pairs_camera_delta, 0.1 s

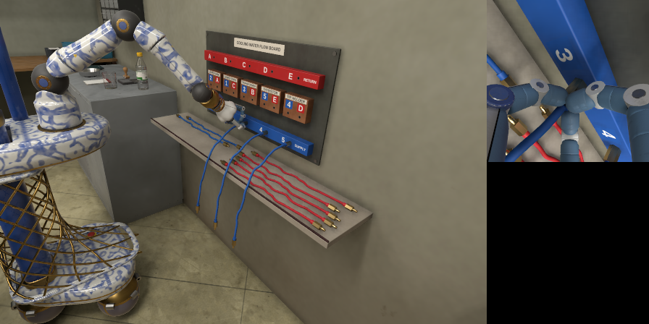R -6 -169 1256, 59 35 72, 80 -14 -58, 6, tips 0 -9 135, 6 4 128, -13 10 134. Base. Camera 1314, 4 -89 -46

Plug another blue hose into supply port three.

position x=+0 y=-1 z=+1 rotation rx=+0.2 ry=-0.1 rz=-0.3 grip=-6 thumb thumb_x=+0 thumb_y=+15 thumb_z=-9 index index_x=-3 index_y=-2 index_z=-2 middle middle_x=+15 middle_y=-11 middle_z=-11 | base forward=+0 left=+0 turn_left=+0.0
